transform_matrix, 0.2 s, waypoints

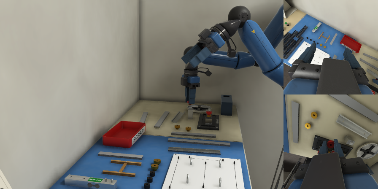R 551 -26 119, 0 -1 -100, 61 -79 0, 24. L 479 409 362, 68 33 -66, 43 -90 0, 94. Base. Camera 268 1574 497, 31 -93 -21, -95 -31 0
right matrix: 0.790 0.614 -0.001 0.551 0.614 -0.790 -0.006 -0.026 -0.004 0.004 -1.000 0.119; gripper: 0.024
left matrix: 0.594 0.435 0.677 0.479 0.286 -0.901 0.328 0.409 0.752 -0.001 -0.659 0.362; gripper: 0.094
base: 0.000 0.000 0.000

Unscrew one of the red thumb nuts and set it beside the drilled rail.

right matrix: 0.907 0.420 0.006 0.558 0.420 -0.907 -0.003 -0.023 0.004 0.005 -1.000 0.079; gripper: 0.000
left matrix: 0.594 0.435 0.677 0.479 0.286 -0.901 0.327 0.409 0.752 -0.001 -0.659 0.362
